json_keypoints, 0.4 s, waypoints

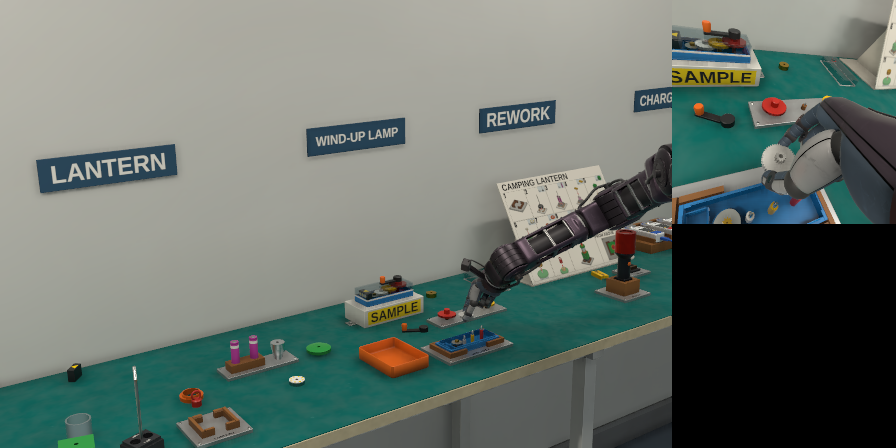R 387 -524 70, 42 -7 -91, -17 -99 0, 16, tips 13 20 104, 13 59 105, 5 38 53, -8 34 48, -18 34 43. Base. Camera 710 1189 737, -2 -97 -25, -100 3 -3
{"arm": {"points": [337.0, -514.9, 178.8, 390.0, -506.0, 70.0, 384.1, -541.5, 70.2], "thumb": [12.7, 19.9, 104.3], "index": [13.1, 59.5, 104.9], "middle": [5.2, 37.6, 52.7], "ring": [-7.9, 34.1, 48.5], "little": [-18.0, 34.0, 43.4]}, "base": [0.0, 0.0, 0.000]}

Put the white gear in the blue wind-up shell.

{"arm": {"points": [347.2, -470.7, 154.2, 398.6, -471.4, 45.3, 394.3, -491.5, 45.3], "thumb": [13.8, 35.1, 100.4], "index": [14.7, 45.5, 101.0], "middle": [5.2, 37.6, 52.6], "ring": [-8.9, 35.0, 47.6], "little": [-17.7, 34.1, 43.3]}, "base": [0.5, -0.2, 0.000]}
